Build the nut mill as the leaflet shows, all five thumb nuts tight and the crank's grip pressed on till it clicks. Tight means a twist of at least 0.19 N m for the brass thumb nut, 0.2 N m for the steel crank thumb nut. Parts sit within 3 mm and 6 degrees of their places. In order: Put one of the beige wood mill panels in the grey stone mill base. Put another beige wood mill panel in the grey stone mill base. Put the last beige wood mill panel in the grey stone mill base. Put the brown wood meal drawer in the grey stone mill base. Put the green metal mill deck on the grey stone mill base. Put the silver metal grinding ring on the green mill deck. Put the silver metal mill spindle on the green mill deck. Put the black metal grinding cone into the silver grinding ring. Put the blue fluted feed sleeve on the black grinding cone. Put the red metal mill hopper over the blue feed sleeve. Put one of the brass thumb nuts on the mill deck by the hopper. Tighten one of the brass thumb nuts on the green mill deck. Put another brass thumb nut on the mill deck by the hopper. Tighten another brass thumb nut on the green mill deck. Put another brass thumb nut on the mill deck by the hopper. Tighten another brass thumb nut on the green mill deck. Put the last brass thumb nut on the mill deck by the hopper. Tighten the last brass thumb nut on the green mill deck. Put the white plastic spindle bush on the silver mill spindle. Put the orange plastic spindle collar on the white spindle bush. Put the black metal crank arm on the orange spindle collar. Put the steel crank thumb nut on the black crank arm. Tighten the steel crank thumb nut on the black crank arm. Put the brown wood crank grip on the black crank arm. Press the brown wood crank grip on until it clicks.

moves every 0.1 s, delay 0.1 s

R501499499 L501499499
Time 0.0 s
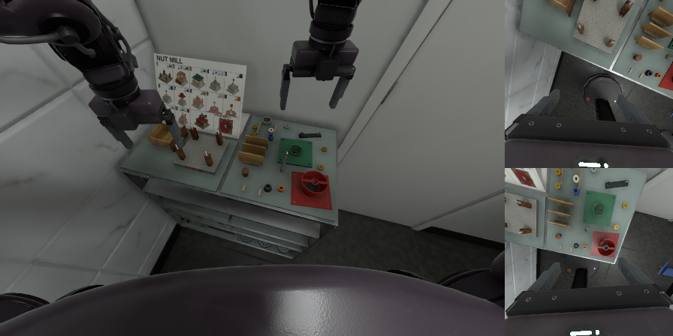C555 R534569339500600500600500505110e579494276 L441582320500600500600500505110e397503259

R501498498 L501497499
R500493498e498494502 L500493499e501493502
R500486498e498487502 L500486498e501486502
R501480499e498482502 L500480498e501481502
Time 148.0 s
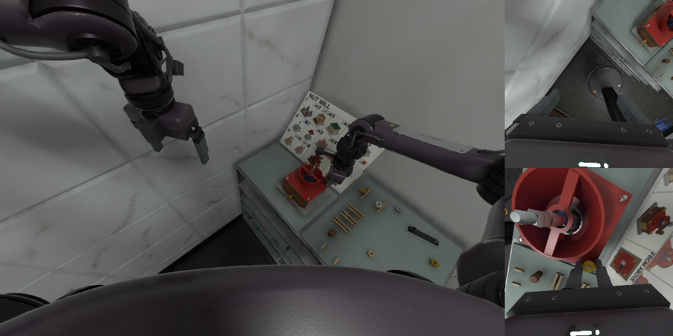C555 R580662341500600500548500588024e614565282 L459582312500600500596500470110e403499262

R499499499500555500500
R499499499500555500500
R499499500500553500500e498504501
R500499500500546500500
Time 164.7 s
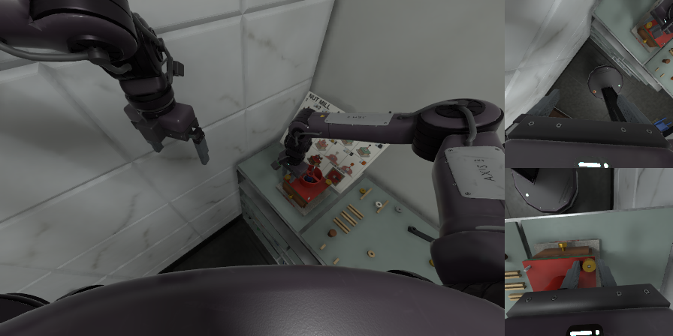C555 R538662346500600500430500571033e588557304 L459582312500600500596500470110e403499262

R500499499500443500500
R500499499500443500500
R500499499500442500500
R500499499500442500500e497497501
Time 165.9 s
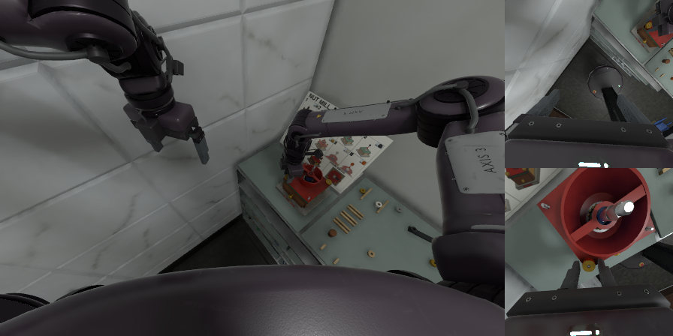C555 R538662346500600500526500403033e584549305 L459582312500600500596500470110e403499262

R500498499500467500500
R500499499500489500500
hold
R500500498500500500500
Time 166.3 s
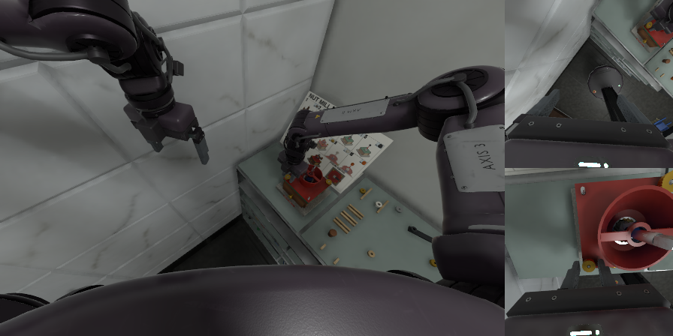C555 R538662346500600500562500422032e581545306 L459582312500600500596500470110e403499262

hold
hold
hold
R501499498500524500500
R501499498500549500500
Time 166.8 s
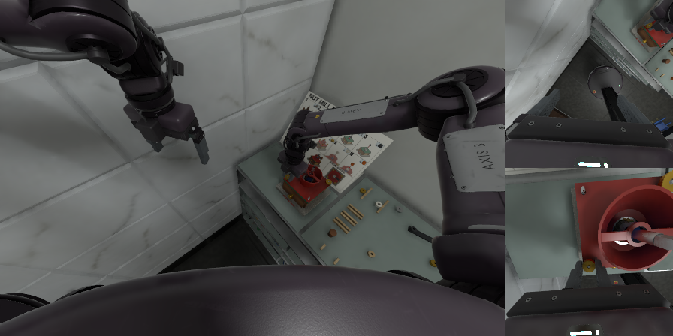C555 R538662346500600500562500422023e581545306 L459582312500600500596500470110e403499262

R501499498500557500500
R500499498500557500500
R500499498500558500500
R500499498500558500500
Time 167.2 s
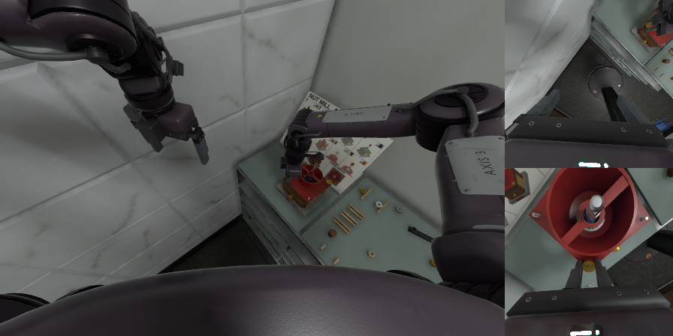C555 R538662346500600500488500401023e585552304 L459582312500600500596500470110e403499262

R500499498500558500500
R500499498500557500500
R500499498500557500500
R500499498500558500500e500511499
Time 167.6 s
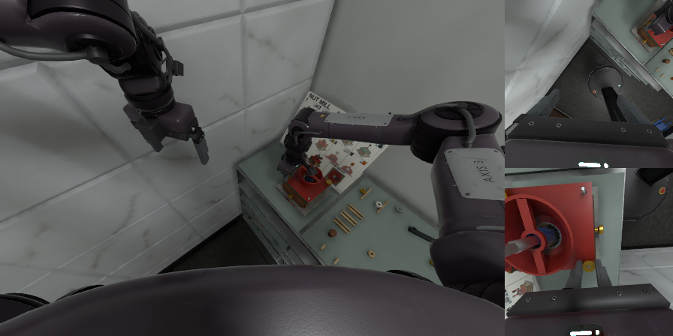C555 R538662346500600500416500446023e588558303 L459582312500600500596500470110e403499262

R500499498500558500500
R501499498500557500500
R501499498500557500500
R501500498500558500500
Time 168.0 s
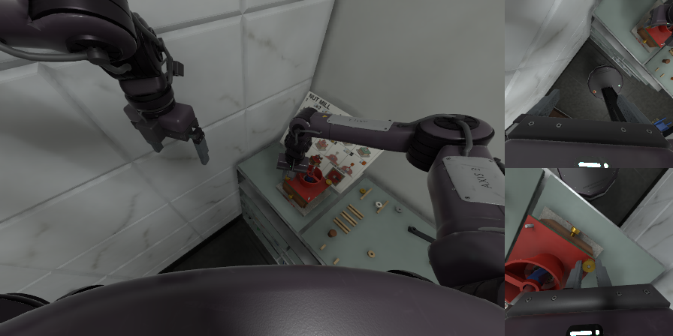C555 R538662346500600500405500530023e590564302 L459582312500600500596500470110e403499262

R501500498500558500500
R501500498500558500500e499508499
R501500498500558500500
R501499498500557500500e498501501
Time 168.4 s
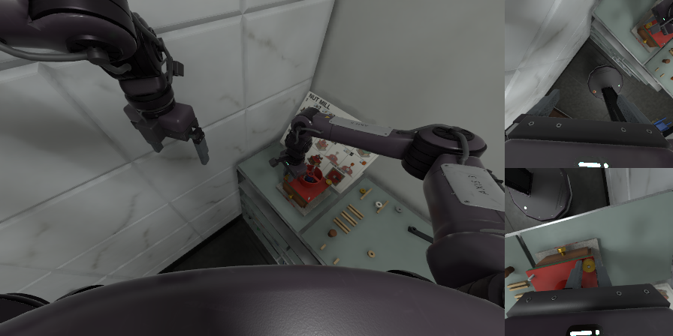C555 R538662346500600500462500593023e591568300 L459582312500600500596500470110e403499262

R501499498500558500500
R501500498500558500500e497499502
R501500498500558500500
R501500498499557500500e495499503
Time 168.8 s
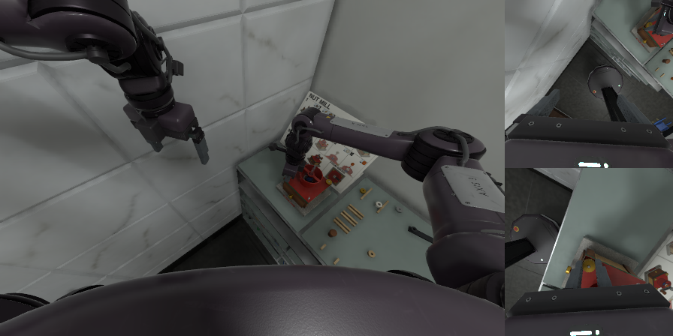C555 R538662346500600501547500588023e591569300 L459582312500600500596500470110e403499262

R501499498499557500500
R501499498500558500500e497499502
R501499498500558500500
R501500498500554500510e498504500
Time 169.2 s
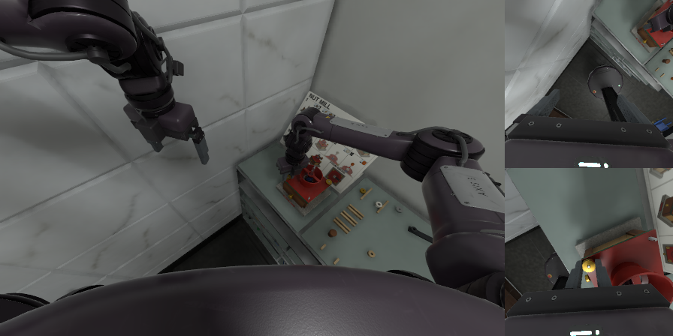C555 R538662346500600500598500520023e591569300 L459582312500600500596500470110e403499262

R501499498500533500500
R501499498500511500500
hold
R499499499500496500500
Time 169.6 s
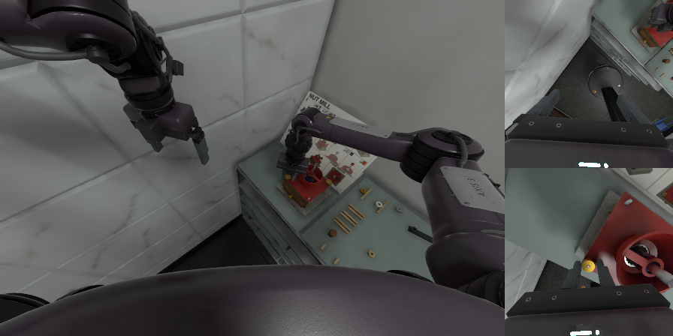C555 R538662346500600500595500469033e591570300 L459582312500600500596500470110e403499262

R499499500500475500500
R499499500500454500500
R500499499500444500500
R500499498500442500500
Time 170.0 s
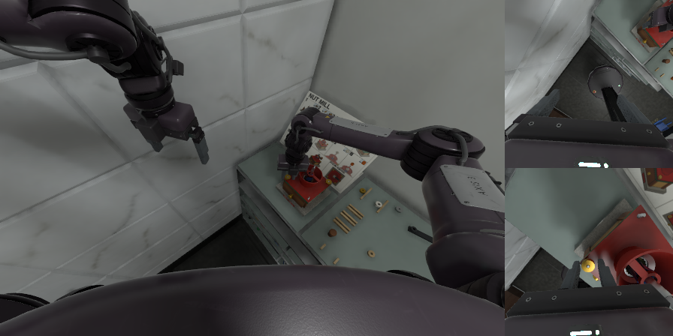C555 R538662346500600500600500505033e591569300 L459582312500600500596500470110e403499262

R500499499500442500500e495487505
R500499499500442500500
R500499499500442500500
R500500498500443500500
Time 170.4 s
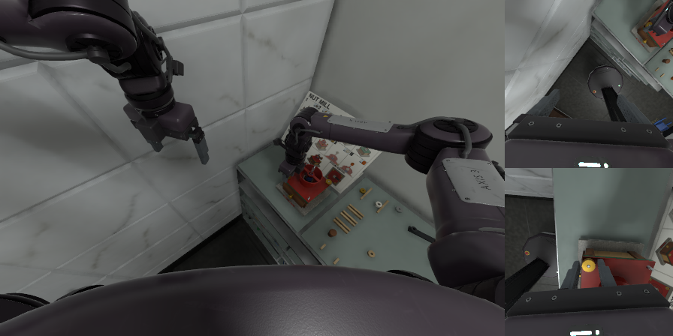C555 R538662346500600500560500580033e590564302 L459582312500600500596500470110e403499262

R499499499500443500500e494488504
R500499499500443500500
R500499499500442500500e492486505
R500499499500442500500
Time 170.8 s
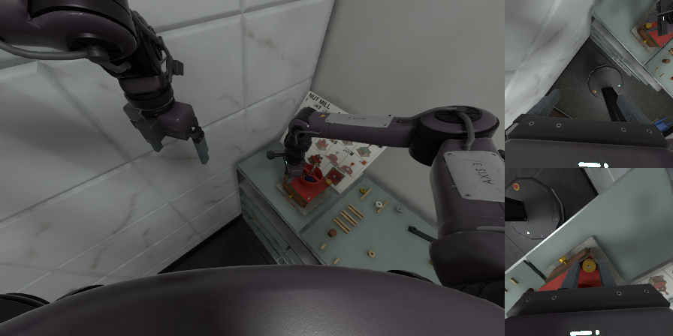C555 R538662346500600500478500597033e588559303 L459582312500600500596500470110e403499262

R500499499501442500500
R500499499500443501500e492486504
R501499499500443500500
R500499499500442500500
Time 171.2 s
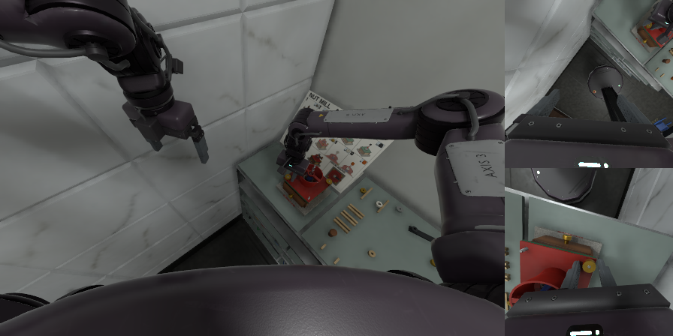C555 R538662346500600500411500545033e586552305 L459581312500600500596500470110e403499262

R500500498500442500500e495495502
R500499499500443500500e499500501
R500499498500443500500
R500499499500442500500e498501501
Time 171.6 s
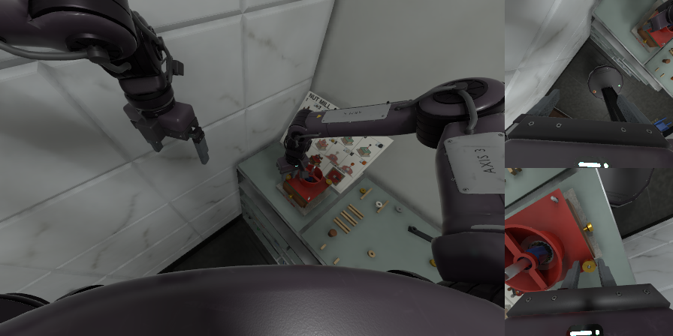C555 R538662346500600500408500460033e584549305 L459582312500600500596500470110e403499262

R500499499500442501500e501504500
R501500499500443500500e498502501
R500499499500442500500e498501501
R500499499500442500500e498502501
